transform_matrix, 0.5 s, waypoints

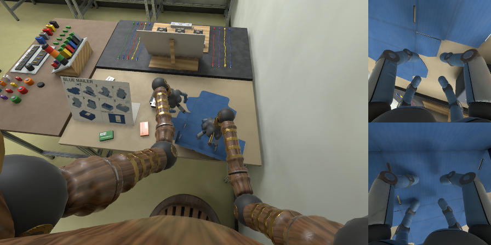R 593 -54 30, 7 23 -97, 83 52 18, 75, tips 0 -48 179, 47 0 179, 0 46 179, -54 1 179. L 759 151 70, 23 -31 -92, -67 64 -38, 74, tips 0 47 179, 47 0 179, 0 -46 179, -47 0 179. Base. Camera 98 11 1020, 49 8 -87, 16 -99 0
right matrix: -0.549 0.833 0.066 0.593 0.820 0.522 0.235 -0.054 0.161 0.183 -0.970 0.030; gripper: 0.075; thumb: 0.000 -0.048 0.179; index: 0.047 0.000 0.179; middle: 0.000 0.046 0.179; ring: -0.054 0.001 0.179
left matrix: -0.709 -0.667 0.230 0.759 -0.703 0.641 -0.308 0.151 0.058 -0.380 -0.923 0.070; gripper: 0.074; thumb: 0.000 0.047 0.179; index: 0.047 0.000 0.179; middle: 0.000 -0.046 0.179; ring: -0.047 0.000 0.179
base: 0.000 0.000 0.000

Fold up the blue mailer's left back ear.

right matrix: -0.553 0.831 0.055 0.591 0.813 0.524 0.255 -0.053 0.183 0.186 -0.965 0.011; gripper: 0.072; thumb: 0.000 -0.044 0.179; middle: 0.000 0.047 0.179; ring: -0.051 -0.001 0.182
left matrix: -0.678 -0.690 0.254 0.775 -0.735 0.619 -0.278 0.151 0.035 -0.375 -0.926 0.061; middle: 0.000 -0.047 0.179
